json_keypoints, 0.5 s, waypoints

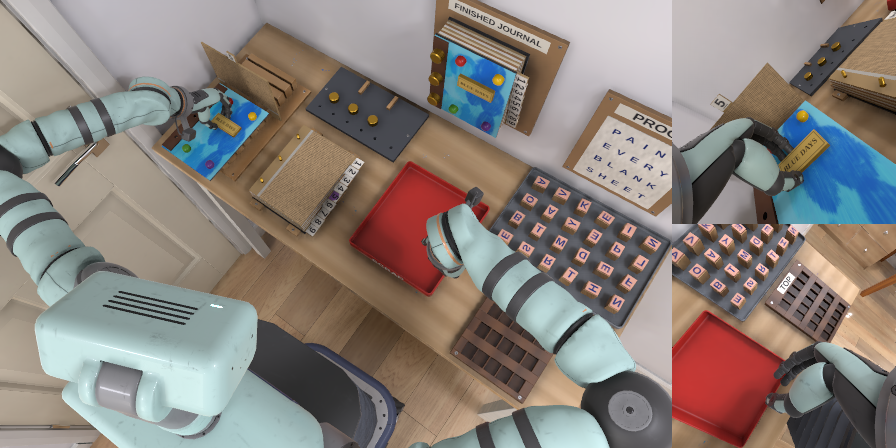R 439 -114 144, 20 66 -73, -21 -70 -69, 19, tips 12 24 104, 20 55 105, 5 56 105. L 486 439 81, 0 -1 -100, -100 7 0, 23, tips 13 -21 104, 20 -56 105, 5 -56 105. Base. Camera 163 -223 1029, 24 29 -92, 54 -83 -12
{"right": {"points": [415.1, -192.6, 231.1, 442.9, -100.0, 157.4, 434.5, -127.4, 130.4], "thumb": [12.5, 23.6, 104.2], "index": [20.0, 55.5, 105.2], "middle": [5.4, 55.6, 105.2]}, "left": {"points": [486.3, 440.8, 200.5, 464.6, 440.8, 80.6, 507.0, 437.8, 80.4], "thumb": [12.6, -21.1, 104.2], "index": [20.1, -56.1, 105.5], "middle": [5.2, -56.3, 105.0]}, "base": [0.0, 0.0, 0.000]}

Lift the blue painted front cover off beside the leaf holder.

{"right": {"points": [495.0, -109.7, 204.2, 508.7, -16.3, 127.6, 504.2, -45.8, 101.2], "thumb": [12.3, 23.4, 104.3], "index": [20.2, 56.0, 105.5], "middle": [5.4, 55.8, 105.3]}, "left": {"points": [486.8, 459.2, 178.5, 464.3, 460.0, 58.6, 508.0, 456.9, 58.4], "thumb": [12.5, -19.7, 104.3], "index": [20.1, -57.1, 105.5], "middle": [5.2, -57.4, 105.0]}, "base": [0.0, 0.1, 0.000]}
